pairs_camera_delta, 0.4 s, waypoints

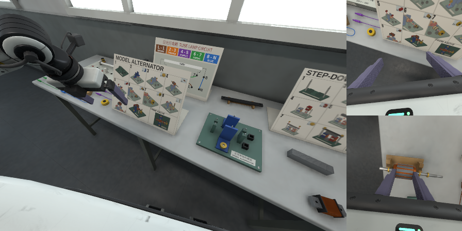R 785 297 227, 0 66 75, 56 -62 55, 50. L -258 -57 455, 2 29 96, 100 3 -3, 128. Base. Head 12 48. Camera 494, 0 -66 -75

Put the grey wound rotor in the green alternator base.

R: position x=-27 y=-69 z=-48 rotation rx=+0.0 ry=+6.4 rz=+6.9 grip=-20 | L: position x=-1 y=+0 z=+0 rotation rx=+0.0 ry=+0.1 rz=+0.0 | base forward=+0 left=+0 turn_left=+0.0
